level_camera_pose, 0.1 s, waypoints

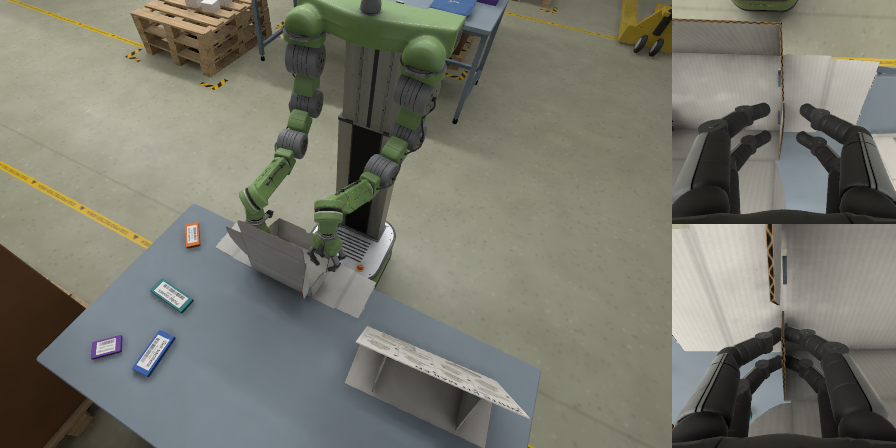R -254 1105 690, -8 99 -14, 89 1 -46, 0, tips 18 -7 146, 18 6 146, -18 6 145, -18 -7 145. L -7 1044 613, -2 100 -5, 89 -1 -46, 32, tips 19 25 146, 18 -23 146, -18 -23 146, -18 23 146. Base. Camera 1959, 2 80 59, 100 -2 0
R436776423492599486589501454000t500500500i500500500m500500500r500500500 L498761403498600495589499454032t500500500i500500500m500500500r500500500 B500500500

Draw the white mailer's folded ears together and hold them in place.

R437778423493599488589501454000t500515492i500478488m500480490r500521490 L498761403498600495589499454037t500502500i500497500m500497500r500502500
